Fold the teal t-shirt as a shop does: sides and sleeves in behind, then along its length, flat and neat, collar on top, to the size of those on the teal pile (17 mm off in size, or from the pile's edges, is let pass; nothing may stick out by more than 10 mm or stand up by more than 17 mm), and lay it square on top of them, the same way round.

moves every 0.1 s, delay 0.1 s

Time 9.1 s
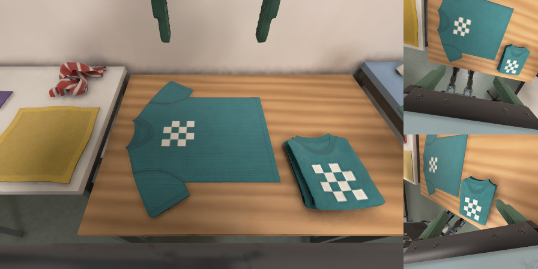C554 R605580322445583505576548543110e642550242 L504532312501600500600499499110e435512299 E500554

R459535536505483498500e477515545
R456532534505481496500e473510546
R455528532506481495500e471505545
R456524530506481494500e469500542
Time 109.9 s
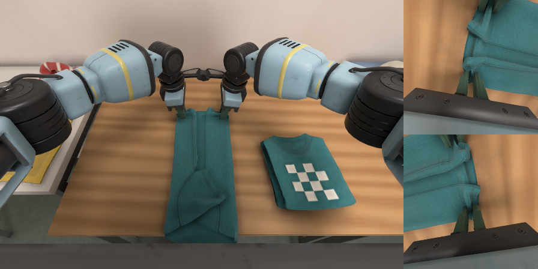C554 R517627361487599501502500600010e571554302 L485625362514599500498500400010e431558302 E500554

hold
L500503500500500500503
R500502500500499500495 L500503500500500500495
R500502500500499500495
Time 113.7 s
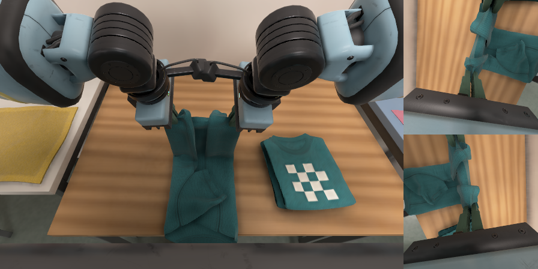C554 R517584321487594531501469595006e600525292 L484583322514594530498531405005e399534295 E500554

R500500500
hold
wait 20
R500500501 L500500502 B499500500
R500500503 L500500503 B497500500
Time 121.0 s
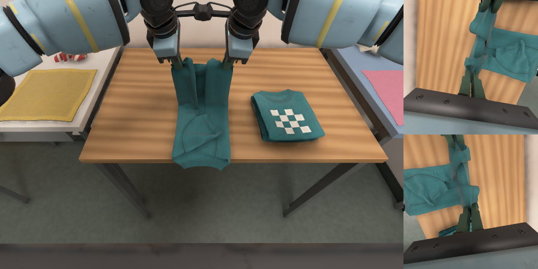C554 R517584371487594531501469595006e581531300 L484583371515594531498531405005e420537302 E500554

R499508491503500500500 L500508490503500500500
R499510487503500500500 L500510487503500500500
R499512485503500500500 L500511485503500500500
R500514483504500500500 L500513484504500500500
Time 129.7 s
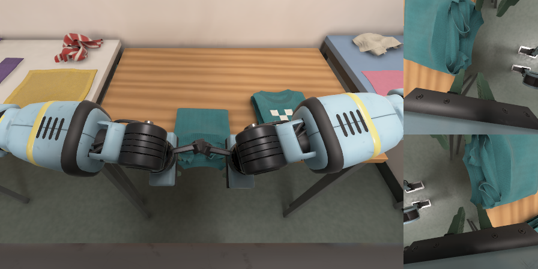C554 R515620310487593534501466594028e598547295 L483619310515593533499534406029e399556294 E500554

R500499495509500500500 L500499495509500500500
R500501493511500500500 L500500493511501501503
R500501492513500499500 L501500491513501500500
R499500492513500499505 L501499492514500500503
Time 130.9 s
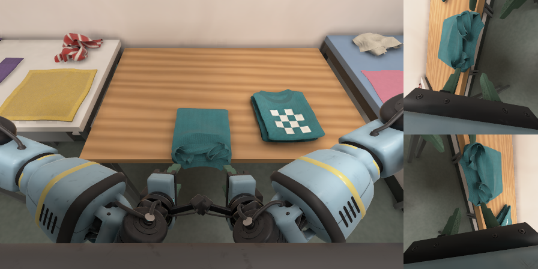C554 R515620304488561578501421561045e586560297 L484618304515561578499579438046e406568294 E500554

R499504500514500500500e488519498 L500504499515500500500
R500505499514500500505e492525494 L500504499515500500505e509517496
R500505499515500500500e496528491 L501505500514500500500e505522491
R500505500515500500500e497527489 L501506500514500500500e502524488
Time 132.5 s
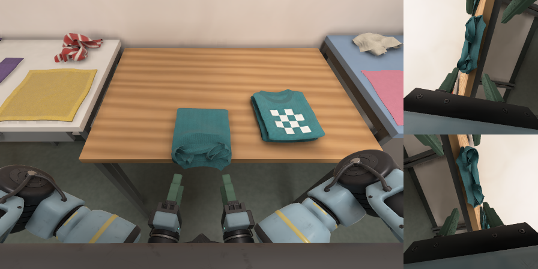C554 R514627303488508599500400508055e580588286 L484625304516509598500600491055e411592281 E500554

R500496501497500500496e508500498 L501496500497500500496e493501496
R499493501494499500500e513500497 L500493500494501500500e490499497
R499490500492499501491e515497498 L500490501492501500496e488497498
R498487501490499501500e516496497 L501488502490501499500e487497496
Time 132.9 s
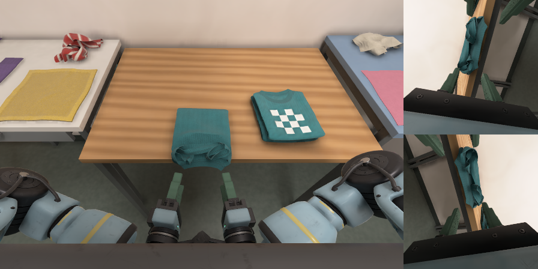C554 R514624303487515598500401515046e583587285 L484623304516515597499599485046e409592280 E500554

R498486502489498501495e519496495 L502487503489501499494e487498494
R499487502489498501500e519498494 L502487503488501500500
R499487503488498501495e517498494 L502487504488501500495
R498488504488499500500e513494498 L502488505488501500500
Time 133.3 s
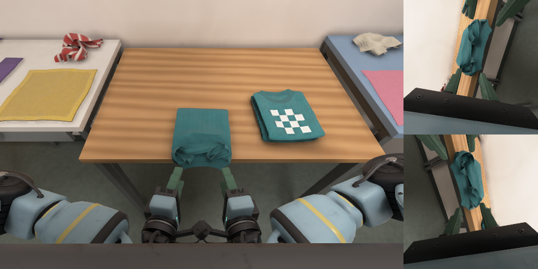C554 R514619304485531594501405531036e591586284 L485617305518531593500595468035e404590279 E500554

R497489505488499500494 L502490505488501499495
R497491505488498501500 L502492505488501499500
R498494504488498501496 L502494505487502500496
R499495505487499501500 L502495506487502500500
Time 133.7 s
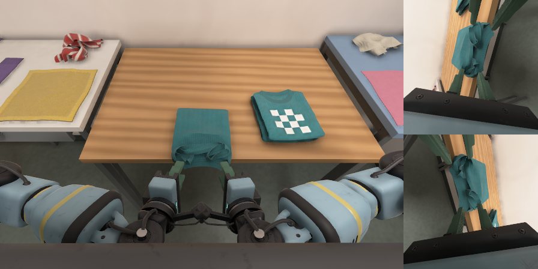C554 R513615307483548586501413549026e595582284 L486613307520548586500587451026e402586282 E500554

R497496506486499501496 L502496507487501499496
R497496508486499502500 L503496508486501498500
R497496510487499502496 L503497510486501498495
R497497511487498502500 L503497511486501499500
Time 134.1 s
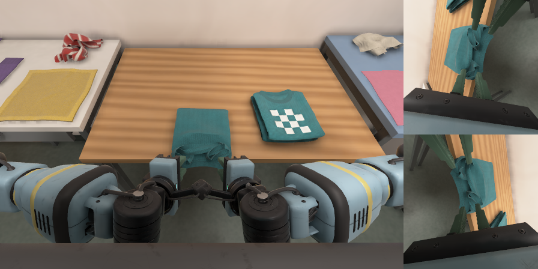C554 R512613310481564574502424565018e598578285 L487611310523564574499576435017e400581284 E500554

R497497513486498502496 L503497513486501499496
R497497514486499502500e504483506 L504497514486501498500
R496497514486499501496 L503498515486501498496
R496498515486499501500 L503498515486501499500
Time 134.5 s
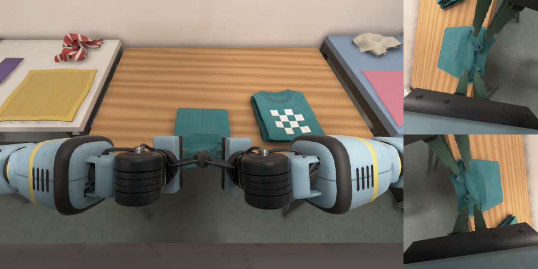C554 R510612315477577560503439579010e600571287 L489610316525577559500561420009e398575286 E500554

R497498515486498502500 L503498516486501499500
R498498515486498502500 L503499515486501498500e502487507
R498498515486499502490 L503499515486501498491e502488507
R498498515486499502500 L502499515486501498500
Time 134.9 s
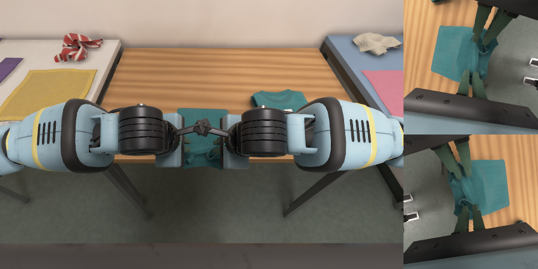C554 R509611322474587541502458591004e600566289 L490609322527587541499543410002e399570289 E500554

R498500514486499502500 L501500514486501499500
R499501515486499502500 L501501514486501499500
R500502516486499501500 L501503515486501499500
R500505516487500501500 L500506516486500499500
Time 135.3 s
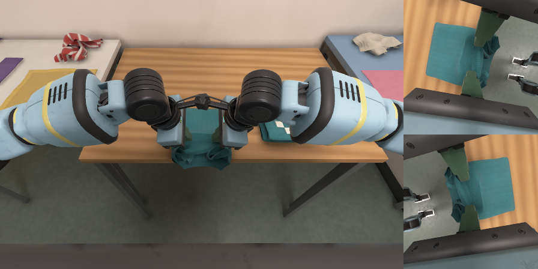C554 R509611328471593522502478597000e598564291 L491609329529593521499522403000e402567292 E500554

R500508516487500501500 L500508517486500499500
R500510514486500501500 L500510514487500499500
R500511511487500501500 L500511510488500499500
R500512505491500501500 L500512505490500500500
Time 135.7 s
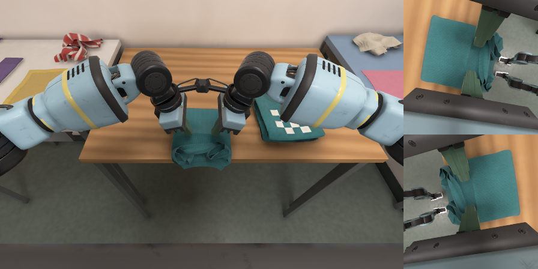C554 R509614335469595502502499600000e593564293 L491613335531595501498502400000e408567294 E500554

R500513501494500500500 L499513501493500500500
R500513500496500500500 L500513499496500500500
R500512500497500500500 L499513499498500500500
R500510500 L500510499499500500500
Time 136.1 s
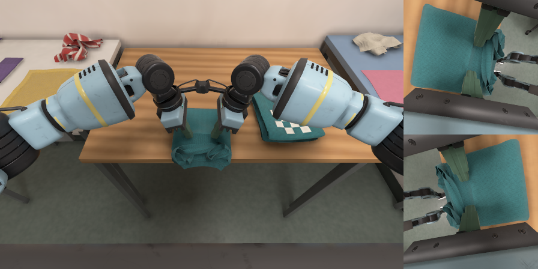C554 R509619335469595494502507600000e589567294 L491617336531595492498493400000e411569295 E500554

R500506500 L500506500
R500503500 L500503500
hold
hold
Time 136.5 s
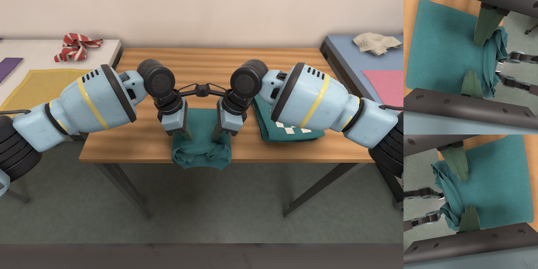C554 R509622335469595492502508600000e588568294 L491621335531595491498492400000e412571294 E500554

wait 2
R500500498 L500500498
R500500496 L500500496
R500500494e504497499 L500500494
R500500492 L500500493
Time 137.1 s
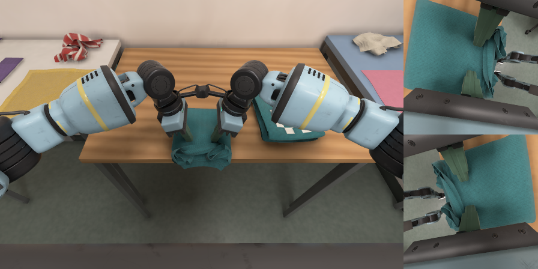C554 R509622334469595493502508600000e589568293 L491621334531595492498492400000e411571294 E500554

R501500491 L500501492
R501502491 L500501491
R500501491 L500500490
R499501490 L500501490
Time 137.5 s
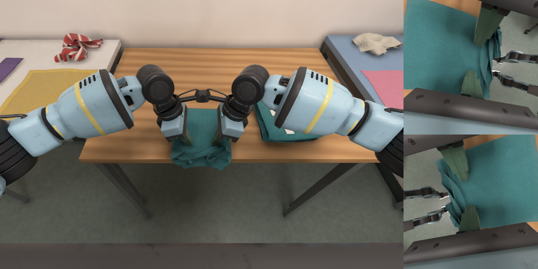C554 R509623331469595493502508600000e591568293 L491621331531595492498492400000e410572293 E500554

R500501490 L500501491
R500501491 L500501491
R500501491 L500501491
R500501491 L500501491
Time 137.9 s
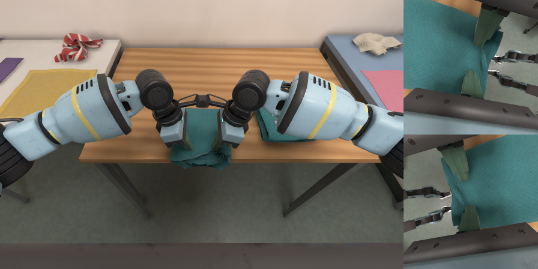C554 R509623327469595493502508600000e593569292 L491621327531595492498492400000e408573292 E500554

R500501494 L500501494
R500501496 L500501496
R500500498
R500500499 L500500499
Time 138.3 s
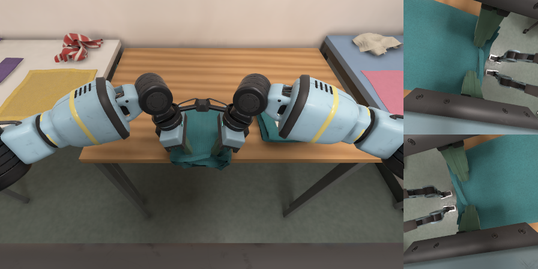C554 R509623324469595493502508600000e594569291 L491622324531595492498492400000e407574291 E500554

hold
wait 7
R500500499 L500500499
R500500497 L500500497
R501501494501500500500 L500501494501500500500
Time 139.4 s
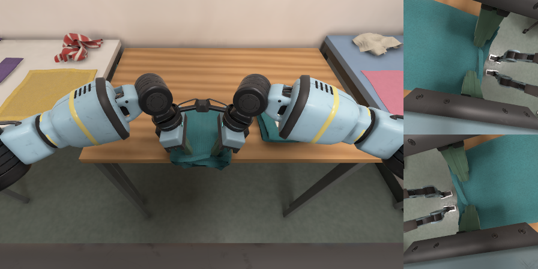C554 R509623323469595493502508600000e594569291 L491622324531595492498492400000e406574291 E500554

R501501492 L500501492
R501501490502500500500 L499501490502500500500e494498498
R501501490502500500500 L500501489502500500500
R500501489503500499500 L500501490503500500500
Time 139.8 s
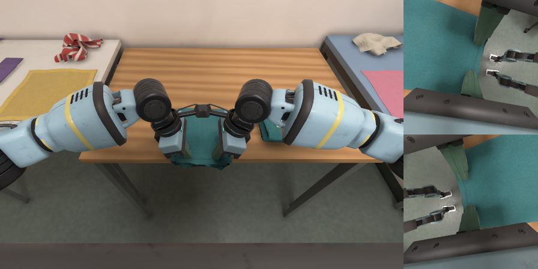C554 R509624321469595495502506600000e596570290 L491622321531595493498494400000e405574290 E500554

R500502489505500499500 L500501490504500501500
R500502489505500499500 L500501489505500501500
R500501489505500499500 L500501489506500501500
R500500489506500499500 L500501489506500501500
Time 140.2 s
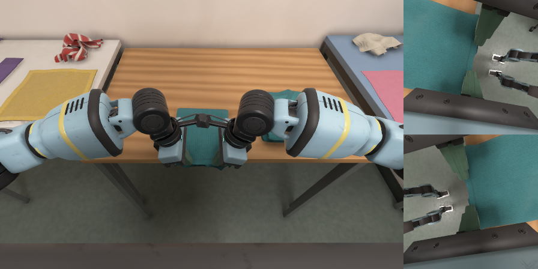C554 R509625315470595501502499600000e598571288 L491623316530595500498501400000e402574289 E500554

R501500490507500499510 L499500490507500501510
R502499490509500498507 L498498490509500501507
R502498490511501498508e505497499 L497497490511500502505
R503497490512501498500 L496496490512499502500
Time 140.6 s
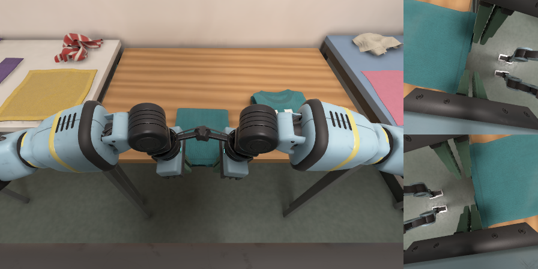C554 R509624312472595511502489599004e600571287 L490623312529595510498511401009e400575287 E500554

R504496490512500497504 L495496491512499502504
R505497491512500497500 L495497491512500502500
R504498492512501498506 L495498492512500502506
R504499493513501498500 L496499493513500502500
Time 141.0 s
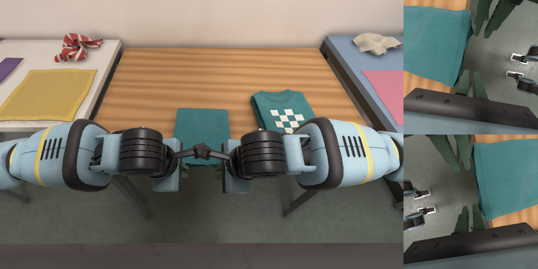C554 R511623307476592531502469595016e602571286 L488621307526592530498531405016e397575286 E500554

R503499495514501498506 L496499495515499502505
R503500495515501499500 L496499495515499501500e499505497
R503500495515501499505 L496500495515499501506
R504500496515501498500 L496500496515499501500
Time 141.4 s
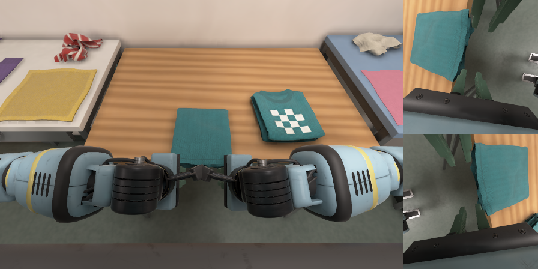C554 R512622304478584550502449586027e602574285 L486620305523584549499551414027e396578284 E500554

R503500497515501498506 L497500496515499501506
R502501497516501498500 L497500497516499502500
R501501498516501499505e493510498 L498501498516499502505
R501501500515501499500 L499500499515499501500
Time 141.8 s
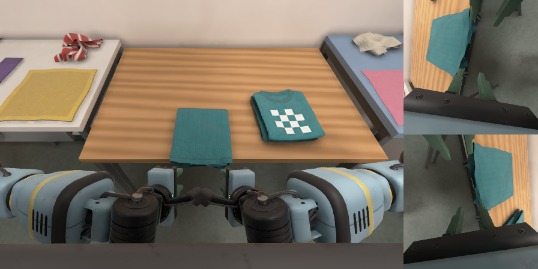C554 R513622303481571568501431572038e600579283 L485620303521571568499569428038e397582282 E500554

R501501501515501499504 L500501500515499501504
R501502500515501499500 L500502500515499501500
R501503501515502499505 L499502500515499500504
R501504501515502499500 L500503501515499500500e506508497
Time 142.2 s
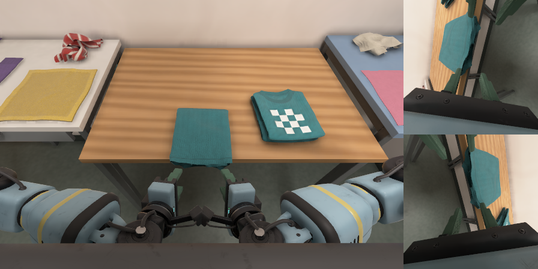C554 R514623303483553583501416554047e597584282 L485621303519554582499584445046e400587279 E500554

R500504501515501499504 L500504501515499501505
R500505501514501499500 L500505500515499501500
R500505501514502499503e495518488 L500505500515499500503
R499505501514502499500e498522483 L501505500514499500500e506513491
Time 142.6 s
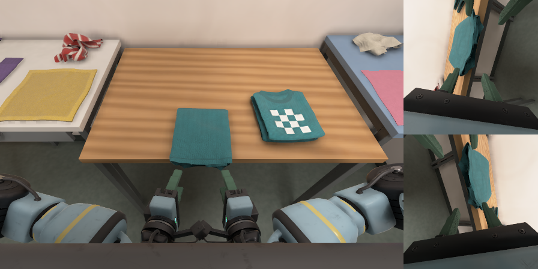C554 R514624303486534593501406535054e593589280 L484623303517534592499594465054e402591277 E500554

R500505500513501499500e500519483 L501505500512499500500e503516486
R500504500509500500500e500513487 L500504500509499500500e501514487
R500503500506500500500e501509490 L500503500506499500500e500509490
L500501500503500501500
